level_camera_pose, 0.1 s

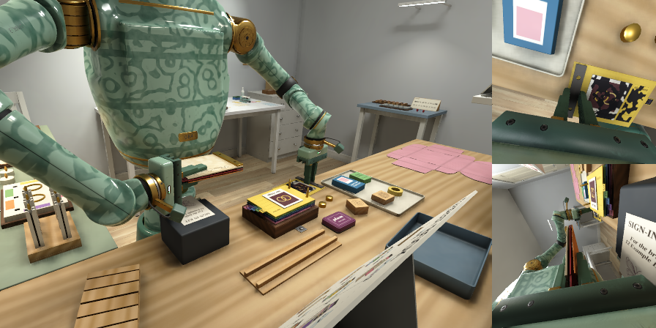R -96 255 591, 61 3 79, -3 100 -2, 12. L 234 396 887, 1 100 1, -73 1 -69, 17. Base. Camera 1212, 1 36 93, 100 -3 0
R476564398561503579497600498012 L559599472501600501427501431017 B500500500

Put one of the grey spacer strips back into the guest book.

R476564398561503579497600498000 L558594470501600501427501432000
